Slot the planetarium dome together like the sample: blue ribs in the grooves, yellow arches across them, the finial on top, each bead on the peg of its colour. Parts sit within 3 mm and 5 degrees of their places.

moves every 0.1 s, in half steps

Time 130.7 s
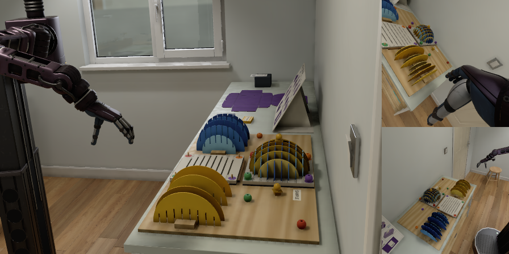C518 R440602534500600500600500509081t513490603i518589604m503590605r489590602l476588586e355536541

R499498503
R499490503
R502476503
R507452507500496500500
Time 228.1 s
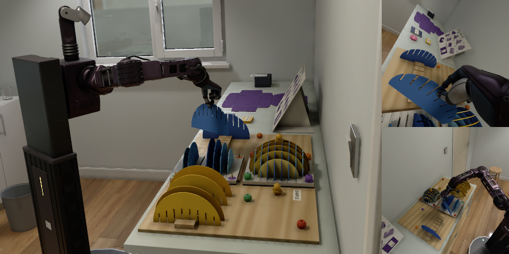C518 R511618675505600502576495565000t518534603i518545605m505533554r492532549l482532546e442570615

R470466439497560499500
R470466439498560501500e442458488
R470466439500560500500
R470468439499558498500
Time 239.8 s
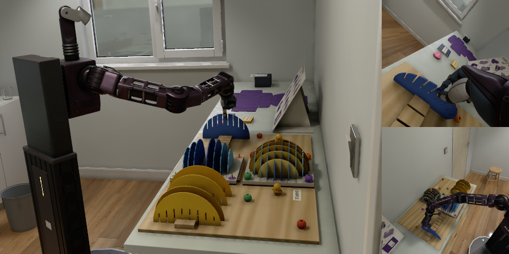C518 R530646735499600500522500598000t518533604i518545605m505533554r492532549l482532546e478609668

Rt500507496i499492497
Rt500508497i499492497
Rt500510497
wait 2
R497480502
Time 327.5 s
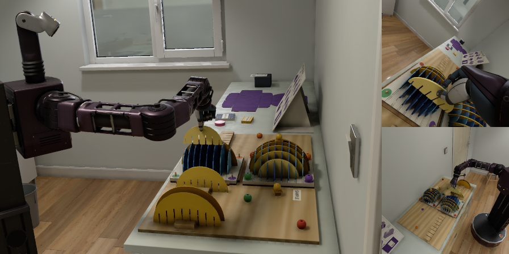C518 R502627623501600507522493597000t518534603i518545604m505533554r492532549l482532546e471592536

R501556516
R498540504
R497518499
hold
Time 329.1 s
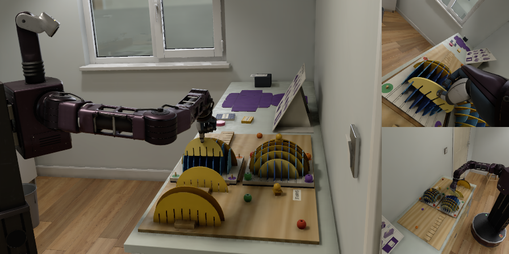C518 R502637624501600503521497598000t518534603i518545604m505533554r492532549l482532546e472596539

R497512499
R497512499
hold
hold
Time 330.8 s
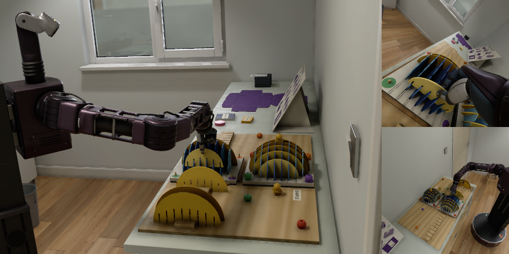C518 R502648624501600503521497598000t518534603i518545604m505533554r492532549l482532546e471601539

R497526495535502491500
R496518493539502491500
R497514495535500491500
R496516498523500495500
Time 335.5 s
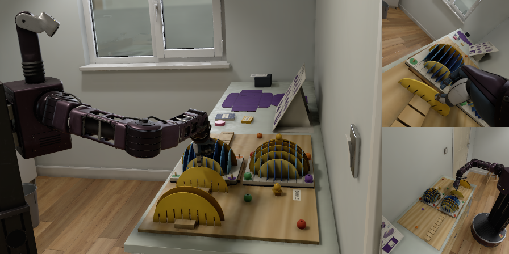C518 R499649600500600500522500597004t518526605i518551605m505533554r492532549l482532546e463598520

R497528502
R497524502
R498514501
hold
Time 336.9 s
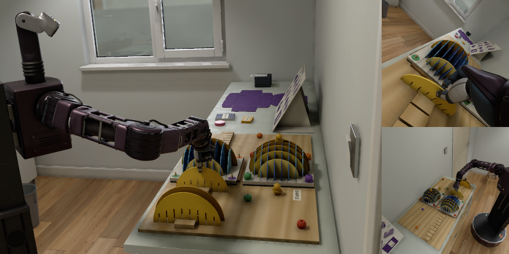C518 R499654600500600500522500597000t518533605i517545605m505533554r492532549l482532546e463600520

Rt501508497i500491496
Ri500491496
hold
hold
R497484502
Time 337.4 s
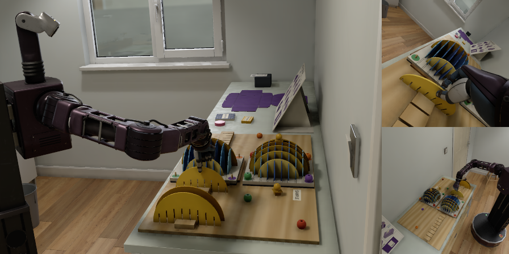C518 R499654600500600500522500597000t518533605i518544604m505533554r492532549l482532546e463600520

R497464502
R498434501504500499500
R499412506507500500500
R501402528509500499500e509474511
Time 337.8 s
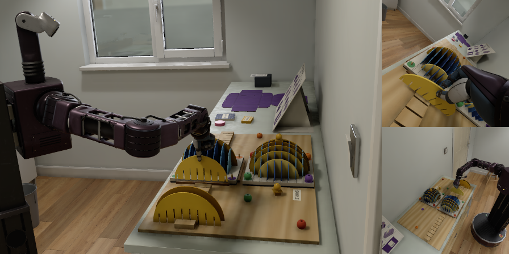C518 R499641600501600503522497597000t518533605i518544604m505533554r492532549l482532546e462596519

R504406554506498498500e524478537
R508414578503498498500e534478556
R510426589e538478573
R512430595e538480587
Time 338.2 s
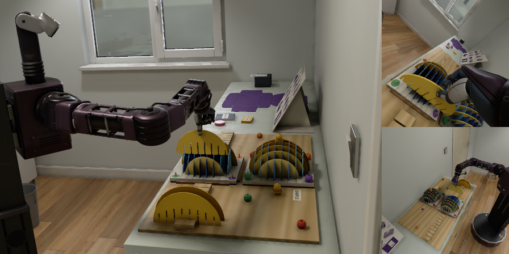C518 R501623615501600506521494597000t518533605i518544604m505533554r492532549l482532546e469592530

R510440592
R506484568
R503526538
R500538514
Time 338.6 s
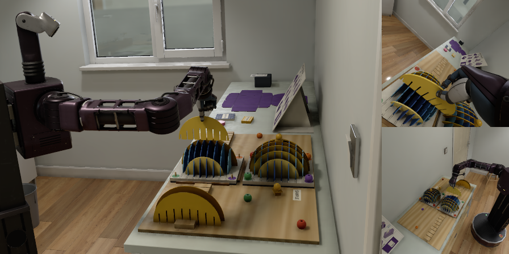C518 R504619629501600506522494597000t518533604i518544604m505533554r492532549l482532546e474590544

R498530504
R496514501
hold
hold
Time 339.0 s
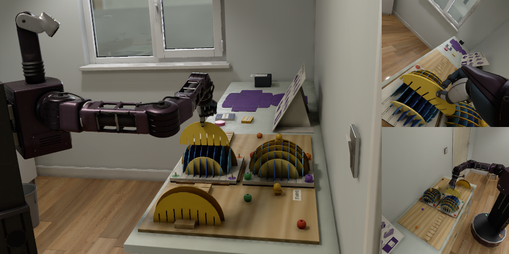C518 R503623630502600506522494597000t518533605i518544604m505533554r492532549l482532546e474592544

hold
hold
hold
hold
R498504501496502501500
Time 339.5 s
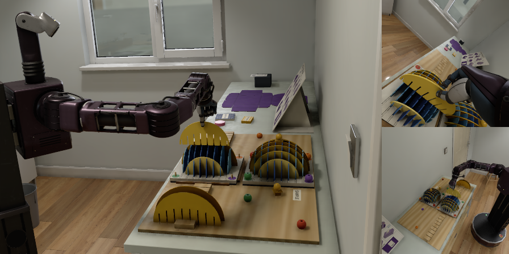C518 R504623630502600506522494597000t518533605i518544604m505533554r492532549l482532546e474592544

R499508503491502501500
R499510506488500503500
R499512506489500502500
R498512504493500500500
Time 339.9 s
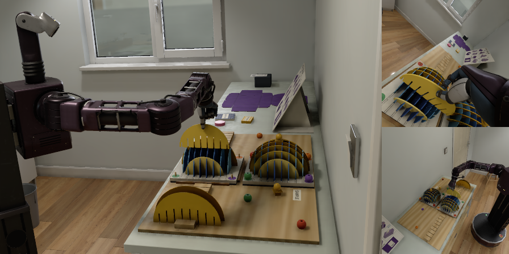C518 R504626630500600498522502597000t518533605i518544604m505533554r492532549l482532546e475592548

R497512499
R497512499
R497512499
hold
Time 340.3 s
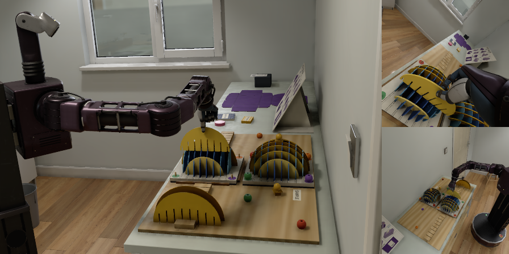C518 R504629630500600498522502597000t518533605i518544604m505533554r492532549l482532546e475593548

hold
hold
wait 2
R497498499
hold
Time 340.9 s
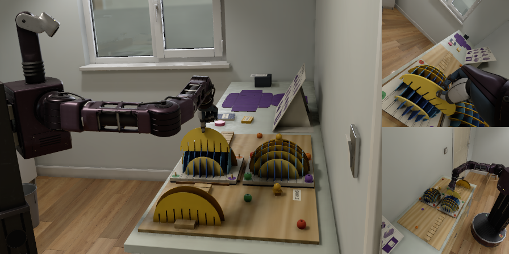C518 R504629630500600498522502597000t518533605i518544604m505533554r492532549l482532546e475593548

hold
hold
R496512501
R496530501
R497544499
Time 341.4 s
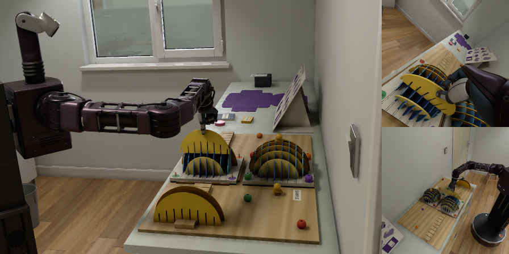C518 R504632630500600498522502597000t518533605i518544604m505533554r492532549l482532546e474595547

R497550499
R497552499503500498500
R497550499508500497500e495522489
R496544498516500495500e492522477
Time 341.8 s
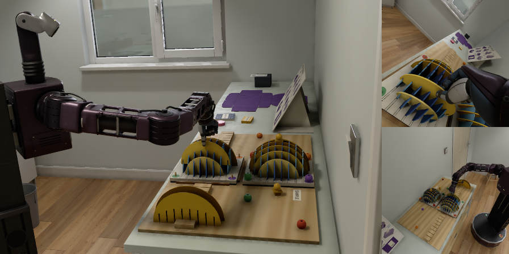C518 R504643630501600500522499597000t518533605i518544604m505533554r492532549l482532546e474600546

R496534498523500495500
R496528498517500496500
R497520499509500499500
R496510501
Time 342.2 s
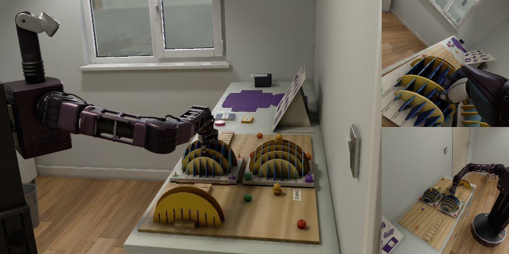C518 R504649630503599512522488597000t518533604i518544604m505533554r492532549l482532546e472604542

R497502499502500499500
hold
hold
Rt502492500i500506500
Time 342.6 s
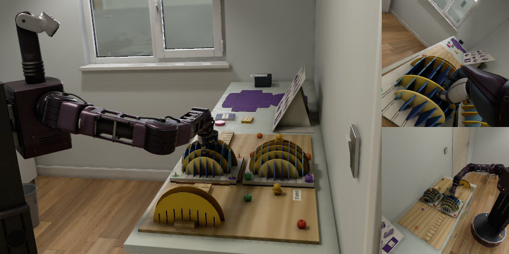C518 R504650630504599513522487597000t518533604i518544604m505533554r492532549l482532546e472604541

Rt503485500i500508500
Rt505482499
Rt501492500i500506500
Rt498503501i500501501
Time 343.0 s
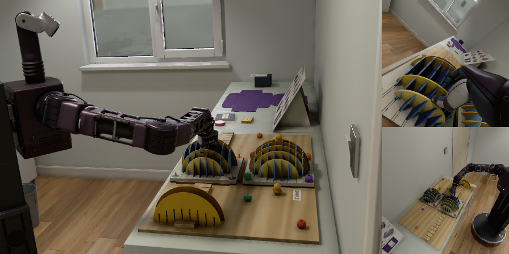C518 R504650630504599512522487597012t522518604i518553604m505533554r492532549l482532546e472604541

Rt496509501i500499501
hold
hold
hold
hold
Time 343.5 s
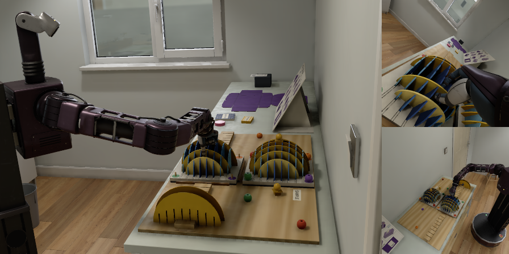C518 R504650630504599512522487597003t518527605i518551605m505533554r492532549l482532546e472604541

R497482502
R497462499
R497430492
R493412478498500501500
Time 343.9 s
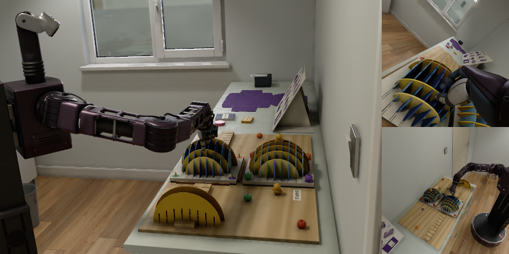C518 R504642629504599512522487597003t518527605i518551605m505533554r492532549l482532546e472601540

R485430440496500501500
R478466404496500501500
R477494384496500501500
R475514380495500503500
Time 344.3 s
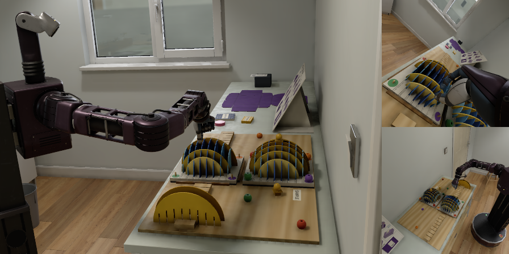C518 R500633611504599510522490597003t518527605i518551605m505533554r492532549l482532546e466596525

R474522383493500504500
R476522382492500503500
R475522380494500502500
R475522380494500502500
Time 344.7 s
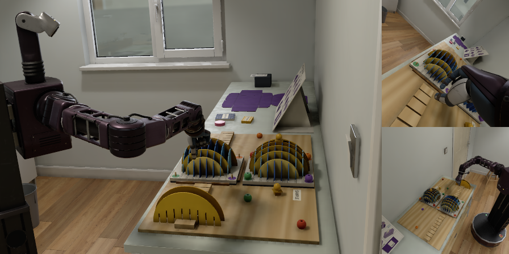C518 R495637586502600506523494597003t518527605i518551605m505533554r492532549l482532546e452592506

R475522380492500503500
R477522384
R482518402495498503500e443480461
R485514422
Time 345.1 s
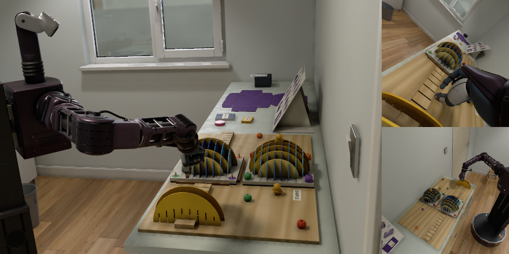C518 R490642561501600502522498597003t518527605i518551605m505533554r492532549l482532546e437585495

R489508450497500502500
R494506468
R496504486
hold
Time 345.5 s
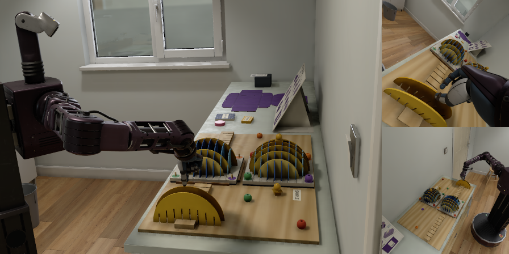C518 R488643553500600501523499597003t518527605i518551605m505533554r492532549l482532546e433584493

hold
hold
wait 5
R502500503
hold
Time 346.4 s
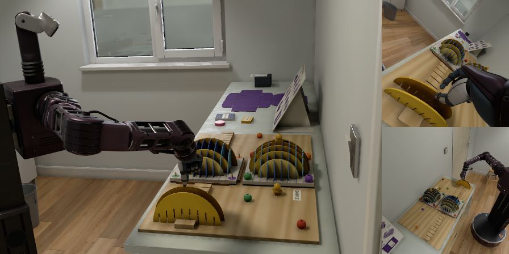C518 R488644553500600501523500597003t518527605i518551605m505533554r492532549l482532546e433584493

hold
R499500503
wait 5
R499512503
R501524502497498499500
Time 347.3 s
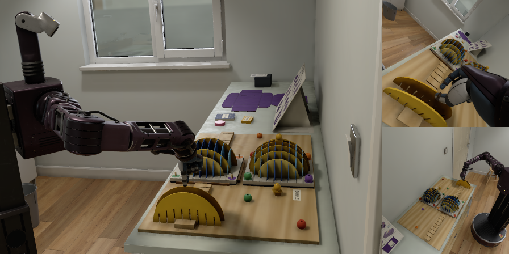C518 R488645553500600501523499597003t518527605i518551605m505533554r492532549l482532546e433584493

R501528502
R499526503
R498516501
hold
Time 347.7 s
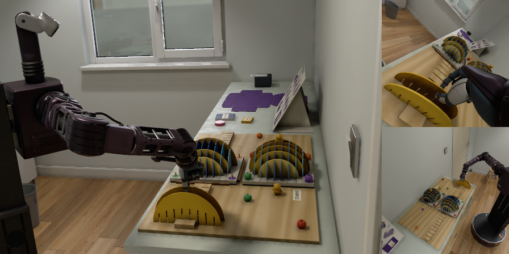C518 R488650553500600500522501598003t518527605i518551605m505533554r492532549l482532546e435585494

hold
hold
Rt500507499i499492499
hold
hold
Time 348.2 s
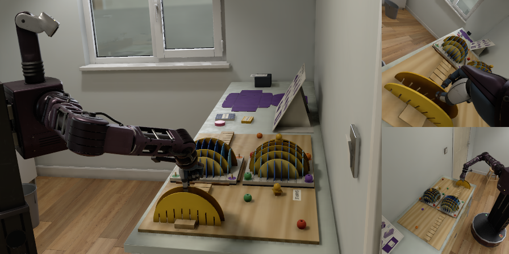C518 R488650553500600499522501598000t518531604i517546605m505533554r492532549l482532546e435585494

hold
Rt499504500i500497499
Rt499506499i500495498
Rt498508499i500494497
Rt498509498
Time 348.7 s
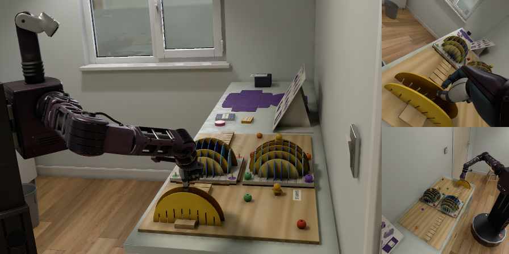C518 R488650553500600499522501598000t518533605i518545605m505533554r492532549l482532546e435585494

Rt499509497i500493496
Rt500509496i499491496
hold
hold
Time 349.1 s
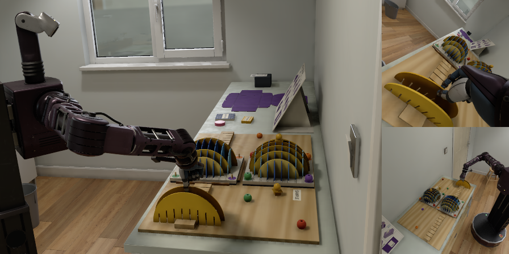C518 R488650553500600499522501598000t517534604i518545604m505533554r492532549l482532546e435585494

R499480503
R499456503
R499422503502500499500
R500394507504500499500
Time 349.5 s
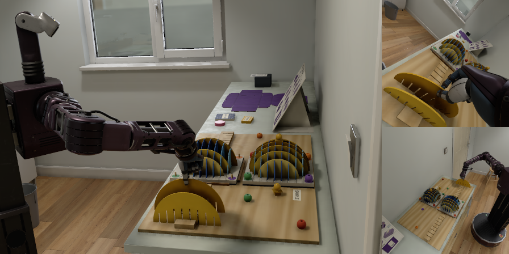C518 R489641553500600500522500598000t517534604i518545604m505533554r492532549l482532546e433584493

R502388525506500498500
R507396551509500499500
R515424586507500500500
R522448615
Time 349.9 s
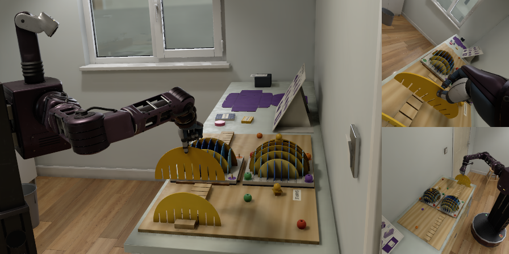C518 R490620563501600505522495597000t517534604i518545604m505533554r492532549l482532546e438584495

R524464628
R524468628
R521466627e587516589
R521466627e581506598
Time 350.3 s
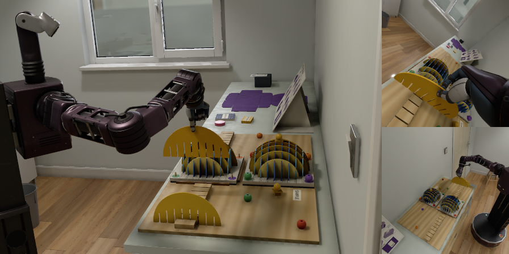C518 R496612590500600505522495597000t517534604i518545604m505533554r492532549l482532546e458590512

R521466627
R521466627e562488610
R521466627
R521470627
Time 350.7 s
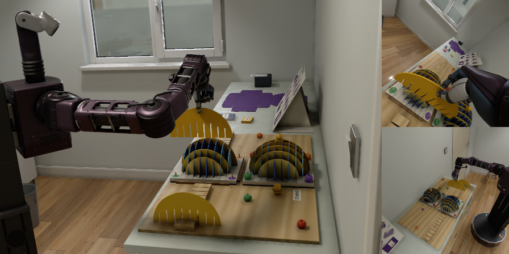C518 R501605617500600505522495597000t517534604i518545604m505533554r492532549l482532546e472588536

R520482626e523460609
R519500617
R512532578
R507562541
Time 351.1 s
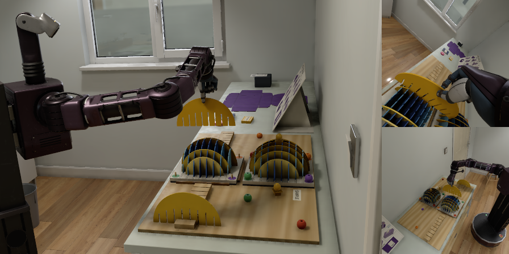C518 R505605640500600505522495598000t517534604i518545604m505533554r492532549l482532546e476583558

R505560511
R500540500
R497518499
hold
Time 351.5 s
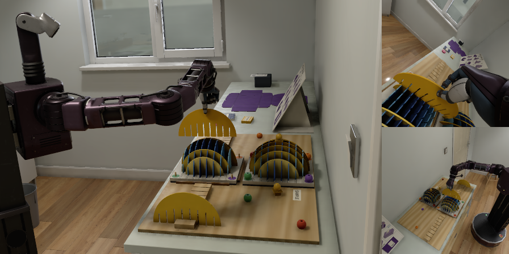C518 R506615642501600505522495597000t517534604i518545604m505533554r492532549l482532546e476588558

hold
hold
hold
hold
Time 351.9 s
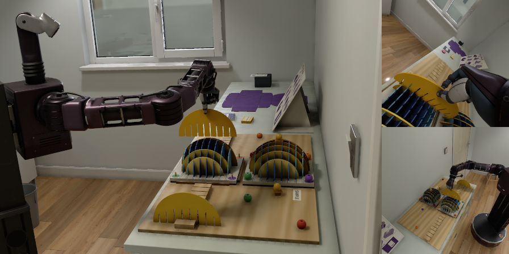C518 R506615642501600505522495597000t517534604i518545604m505533554r492532549l482532546e476588558

R496498501
hold
hold
hold
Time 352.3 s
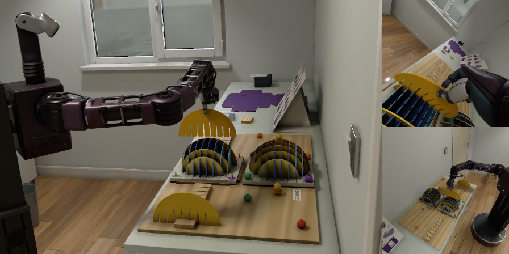C518 R506615642501600505522495597000t517534604i518545604m505533554r492532549l482532546e476588558

hold
hold
R494498499
hold
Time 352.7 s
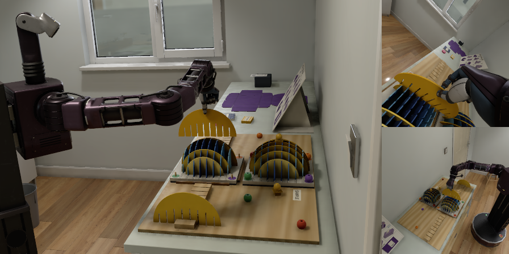C518 R506615642501600505522495597000t517534604i518545604m505533554r492532549l482532546e476588558

hold
hold
hold
hold
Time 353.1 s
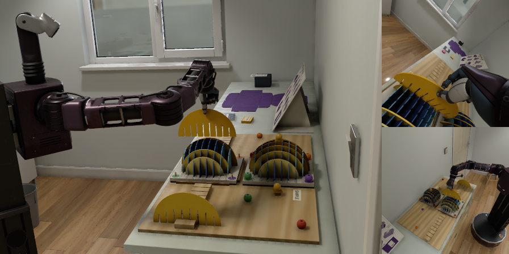C518 R506615642501600505522495597000t517534604i518545604m505533554r492532549l482532546e476588557

hold
R498502501497502499500
R498504501496502501500
R497504502494502502500
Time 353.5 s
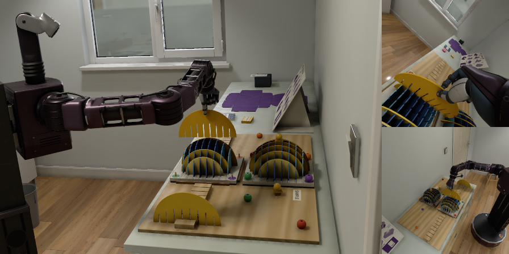C518 R506616641500600503523497597000t517534604i518545604m505533554r492532549l482532546e476588558

R497506502493502500500
R497506502493502500500
R496506501496502501500
R496508501497502499500
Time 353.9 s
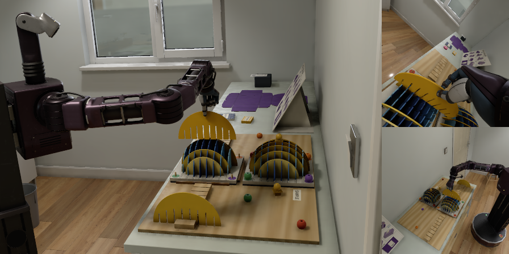C518 R506617642500600499524501597000t517534604i518545604m505533554r492532549l482532546e476587560

R497512499
R498512501
R498512501
hold
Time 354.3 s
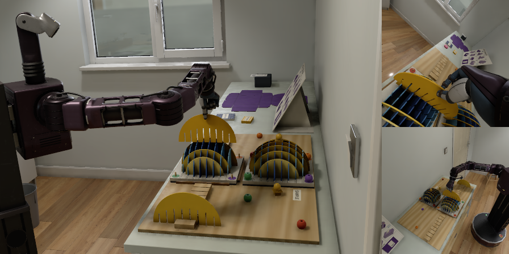C518 R506620642500600499525501597000t517534604i518545604m505533554r492532549l482532546e476589560

hold
R496498501
hold
R497502499
